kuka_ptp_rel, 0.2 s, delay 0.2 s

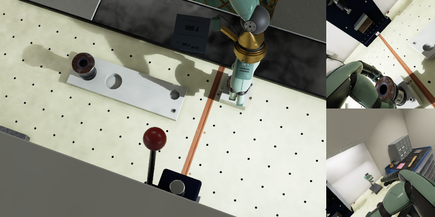R joints 158 18 77 114 82 45 -14, 336 111 440, 23 91 -36, 96 -28 -9, 81, tips 13 -10 103, 18 89 104, 3 90 105. L joints 113 15 -64 100 103 -39 -73, 295 505 85, -12 -8 -99, -57 -81 13, 43, tips 12 -8 105, 19 -64 105, 4 -64 105. Torso joints 773. Camera 574 786 1182, -9 -27 -96, -91 42 -3

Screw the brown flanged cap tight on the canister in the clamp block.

R: PTP_REL {A1 -0.14, A2 0.12, A3 -0.14, A4 0.08, A5 -0.19, A6 -0.12, A7 0.02}
L: PTP_REL {A1 -1.42, A2 9.67, A3 0.19, A4 -14.32, A5 -9.76, A6 -14.32, A7 -11.47}
L: GRIP(28.0)
